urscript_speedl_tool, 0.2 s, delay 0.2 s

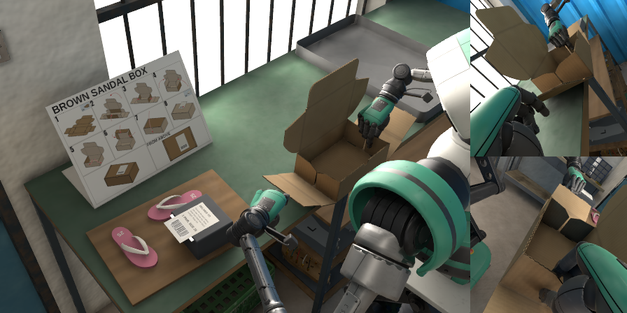R 417 1005 1124, -8 98 -19, -75 -19 -64, 0, tips 15 43 123, 16 54 125, 6 45 63, -10 43 56, -22 42 50. L 119 996 832, 19 91 38, -42 42 -80, 42, tips 15 -7 124, 15 -86 125, 6 -44 74, -10 -40 66, -21 -39 60. Base. Camera 1867, 0 69 73, 100 -1 0

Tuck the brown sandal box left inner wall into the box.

speedl(in_tool([0.000, 0.000, 0.000, 0.00, 0.00, 0.00]), a=5) # right
rq_move(255) # right
set_thumb([0.000, 0.000, 0.000]) # right
set_index([0.000, 0.000, 0.000]) # right
set_middle([0.000, 0.000, 0.000]) # right
set_ring([0.000, 0.000, 0.000]) # right
set_little([0.000, 0.000, 0.000]) # right
speedl(in_tool([0.020, -0.133, -0.003, 0.66, 0.01, -0.01]), a=5) # left
rq_move(138) # left
set_thumb([0.000, 0.000, 0.000]) # left
set_index([0.000, 0.000, 0.000]) # left
set_middle([0.000, 0.000, 0.000]) # left
set_ring([0.000, 0.000, 0.000]) # left
set_little([0.000, 0.000, 0.000]) # left
set_base([0.000, 0.000, 0.00])
